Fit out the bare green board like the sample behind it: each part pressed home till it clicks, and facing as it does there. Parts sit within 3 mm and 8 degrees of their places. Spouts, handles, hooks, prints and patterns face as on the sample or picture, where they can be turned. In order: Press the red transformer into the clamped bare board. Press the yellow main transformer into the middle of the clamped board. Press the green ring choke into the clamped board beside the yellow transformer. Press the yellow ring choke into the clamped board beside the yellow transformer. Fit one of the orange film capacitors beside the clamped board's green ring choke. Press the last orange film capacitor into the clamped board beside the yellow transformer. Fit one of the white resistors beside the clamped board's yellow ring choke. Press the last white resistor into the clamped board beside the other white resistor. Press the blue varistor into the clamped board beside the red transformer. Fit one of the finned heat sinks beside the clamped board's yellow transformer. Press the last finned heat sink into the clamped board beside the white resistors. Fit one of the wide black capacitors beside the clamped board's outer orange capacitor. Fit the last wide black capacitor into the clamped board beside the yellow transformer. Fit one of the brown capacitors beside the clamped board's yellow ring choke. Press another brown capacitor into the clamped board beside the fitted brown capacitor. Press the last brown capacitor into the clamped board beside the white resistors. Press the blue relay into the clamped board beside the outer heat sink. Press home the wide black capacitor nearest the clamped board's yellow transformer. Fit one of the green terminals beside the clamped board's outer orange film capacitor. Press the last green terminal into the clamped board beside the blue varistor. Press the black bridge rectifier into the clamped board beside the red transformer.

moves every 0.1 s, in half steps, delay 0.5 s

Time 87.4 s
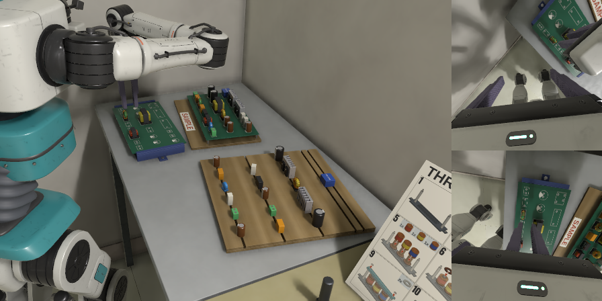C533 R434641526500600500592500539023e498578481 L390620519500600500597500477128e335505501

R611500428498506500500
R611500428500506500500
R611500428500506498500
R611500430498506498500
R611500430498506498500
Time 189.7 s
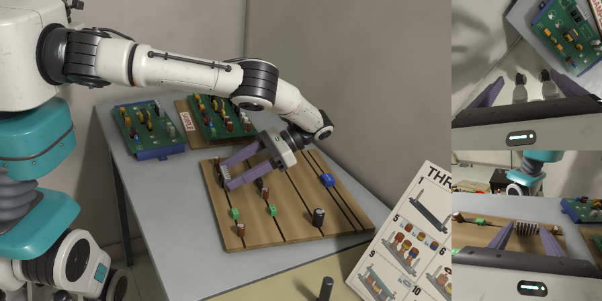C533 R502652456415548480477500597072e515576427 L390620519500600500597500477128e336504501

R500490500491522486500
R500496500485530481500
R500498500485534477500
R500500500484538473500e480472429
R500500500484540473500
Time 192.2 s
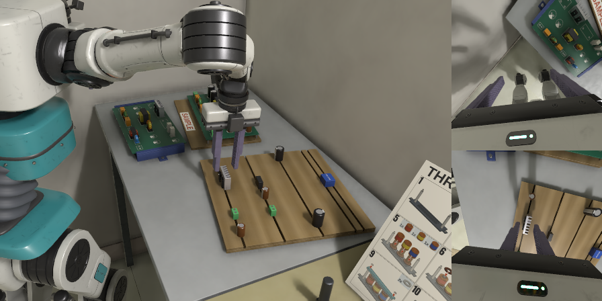C533 R503645456498600502596502526038e497543389 L390620519499600500597501477128e336505501

hold
R500502500
R498512500
R498522498498498500500
R500530498
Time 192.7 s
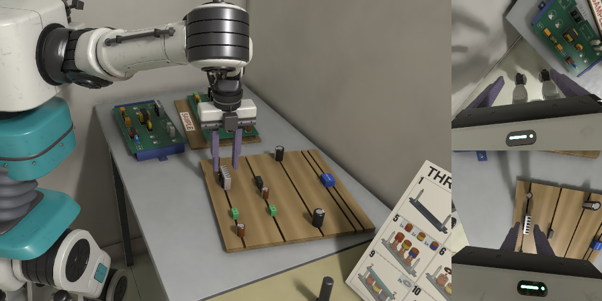C533 R503646456500600500597500522038e498543390 L390620519500600500597500477128e336505501

R500534498
R500528500
R500518500502500500462
R500510500
hold
hold
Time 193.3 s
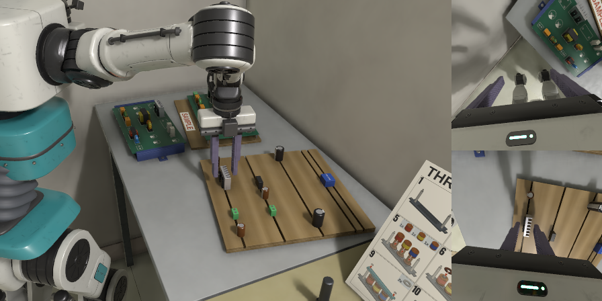C533 R502652456500600500597500523038e500545392 L390620519500600500597500477128e336505501

hold
hold
R500496500
R500486502
R497472505
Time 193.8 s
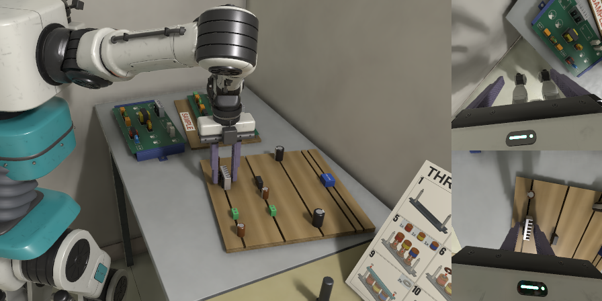C533 R503655456500600500597500523021e501546393 L390620519500600500597500477128e336505501

R487452517498498500500
R476436538498496500500e506510501
R458444567500494500500e529534528
R445464590500494500500e553558564
R434484605500492500500
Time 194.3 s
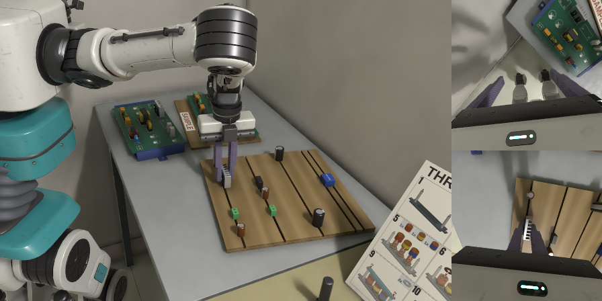C533 R502652457500600500597500523020e500545392 L390620519500600500597501477128e336505501

R427494613500492502500
R426500615500492502500
R426502615500492500500
R426500615502492500500e496592655
R426500615502490500500
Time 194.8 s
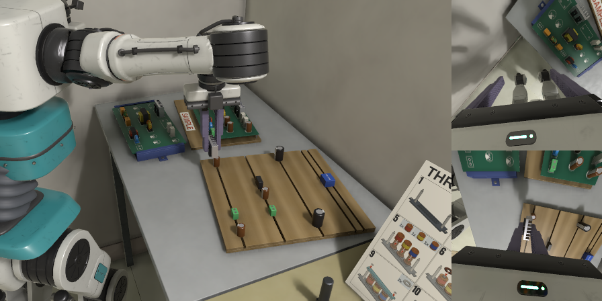C533 R490640476501600500596500529020e510557405 L390620519500600500597501477128e336505501

R429500610502490500500
R431502602502492500500
R443508585502494500500
R459516563502494502500e467508563
R475526536e484496530
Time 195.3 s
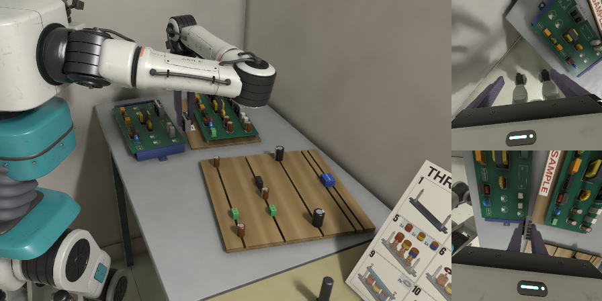C533 R470639507500600499593500536020e513584447 L390620519500600500597501477128e336504501

R489532517e495500507
R497532505e498508498
R498526500e499508496
R500514500
R502506500
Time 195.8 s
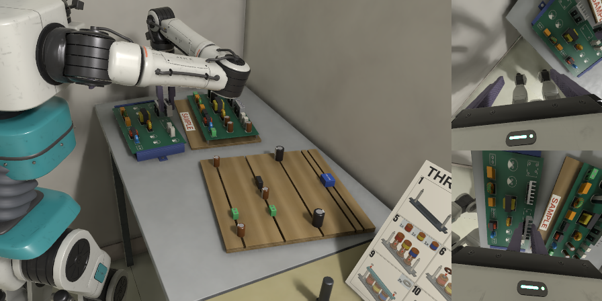C533 R457643527500600499591500541020e503589470 L390620519500600500597500477128e336504501

hold
hold
hold
R498506500
R498512498
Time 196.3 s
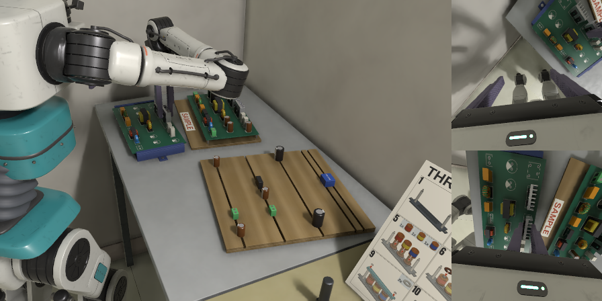C533 R456648528500600500591500541020e502591469 L390620519500600500597500477128e336504501

R500514498
R500514500
hold
R500502500
hold
hold
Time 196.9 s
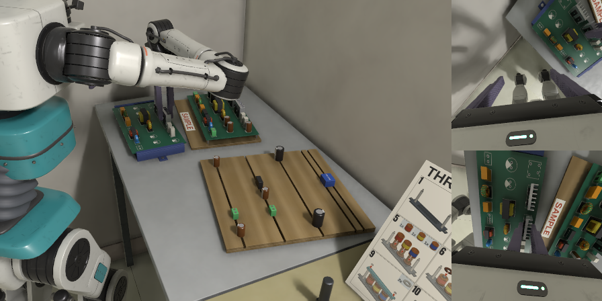C533 R456650528500600500591500541020e502591469 L390620519500600500597500477128e336504501

R500506500
R500514500
R500520498
R500526498
R500534498
R500540498
R500542498
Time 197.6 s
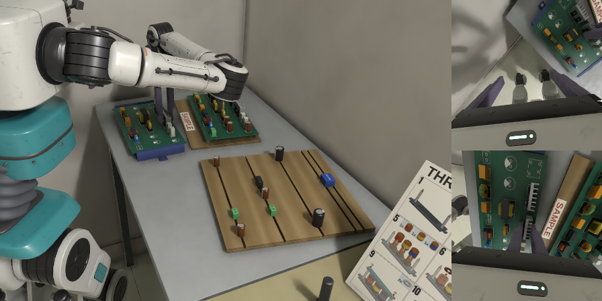C533 R456652528500600500591500541020e502592469 L390620519500600500597500477128e336504501

hold
hold
R500522498
R500508498498498498513
R500504498
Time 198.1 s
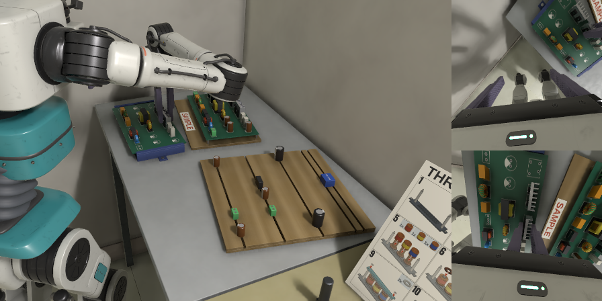C533 R456652528500600501591500541020e502592469 L390620519500600501597500477128e336504501

hold
R500500500500500500500
R500498500
R500488500
R500476500
R502458500
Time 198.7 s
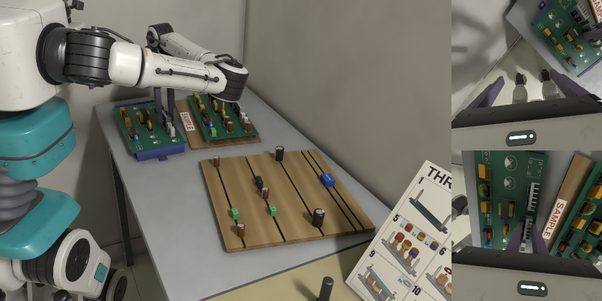C533 R456653528500600500591500541033e502592469 L390620519500600500597501477128e336504501

R509446496
R529456485500502500500
R553474472500504500509
R581488459498506500500
R603498448498506500500
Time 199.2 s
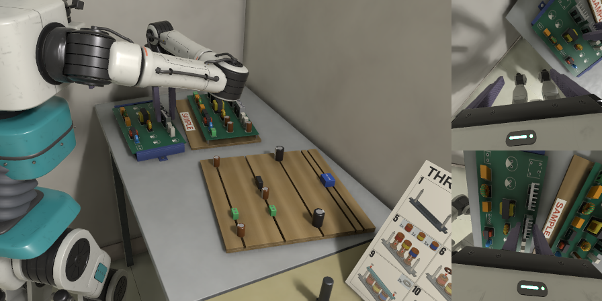C533 R456649527500600500591500541033e503590469 L390620519500600500597500477128e336504501

R614502443500508500500
R618500441500508500500
R618500441500508500500
R618500441500508498500
R618500441500508498500
